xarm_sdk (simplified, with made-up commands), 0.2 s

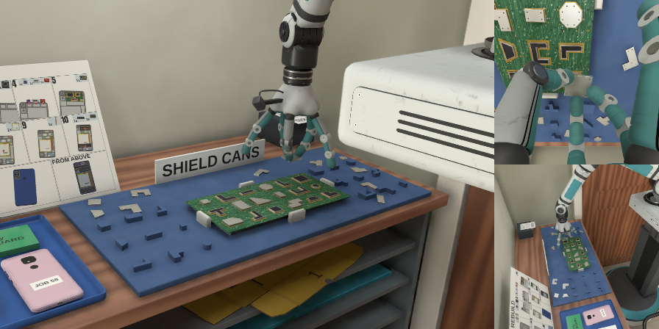R 576 -212 91, 0 0 -100, 49 -87 0, 25, tips 0 -19 146, 92 -30 144, 12 17 146, -13 18 146, -90 -29 145. Base. Camera -129 623 474, 66 -66 -36, -69 -72 5
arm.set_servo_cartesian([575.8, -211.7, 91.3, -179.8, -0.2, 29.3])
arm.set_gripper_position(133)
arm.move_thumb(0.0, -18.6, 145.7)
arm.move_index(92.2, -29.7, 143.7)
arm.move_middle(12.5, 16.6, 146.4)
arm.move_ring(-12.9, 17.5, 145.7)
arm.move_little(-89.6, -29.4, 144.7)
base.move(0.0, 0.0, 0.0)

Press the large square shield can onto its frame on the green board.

arm.set_servo_cartesian([563.8, -231.0, 67.9, -179.8, 0.1, 35.9])
arm.set_gripper_position(55)
arm.move_thumb(0.0, -15.1, 144.0)
arm.move_index(90.0, -29.0, 145.0)
arm.move_middle(10.1, 13.7, 144.5)
arm.move_ring(-11.3, 15.6, 144.2)
arm.move_little(-89.4, -29.4, 144.8)
base.move(0.2, 0.0, 0.0)
